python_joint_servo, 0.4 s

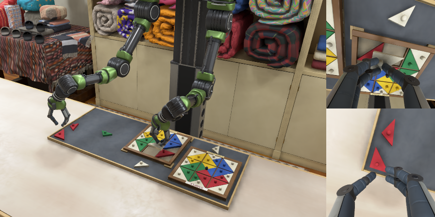R joints 10 36 61 -33 -74 -122, 701 -390 999, 1 0 -100, -42 91 0, 20, tips 0 -19 145, 12 18 146, -12 18 146. L joints 1 21 84 44 -101 109, 582 146 995, -9 -6 -99, 13 -99 5, 2, tips 0 11 145, 12 -12 148, -12 -6 145. Torso joints 753. Base. Camera 1616 678 1809, -79 -40 -48, -46 89 3
right.servo_j([0.176, 0.629, 1.069, -0.581, -1.292, -2.130])
right.gripper.move(0.020)
right.move_thumb(0.000, -0.019, 0.145)
right.move_index(0.012, 0.018, 0.146)
right.move_middle(-0.012, 0.018, 0.146)
left.servo_j([0.017, 0.365, 1.470, 0.768, -1.758, 1.897])
left.gripper.move(0.002)
left.move_thumb(0.000, 0.011, 0.145)
left.move_index(0.012, -0.012, 0.148)
left.move_middle(-0.012, -0.006, 0.145)
torso.move(0.753)
base.move(0.000, 0.000, 0.000)

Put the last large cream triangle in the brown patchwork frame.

right.servo_j([0.177, 0.627, 1.073, -0.580, -1.293, -2.132])
left.servo_j([0.115, 0.433, 1.292, 0.781, -1.768, 1.786])
left.gripper.move(0.000)
left.move_thumb(0.000, 0.006, 0.144)
left.move_index(0.012, -0.006, 0.145)
left.move_middle(-0.012, -0.005, 0.145)
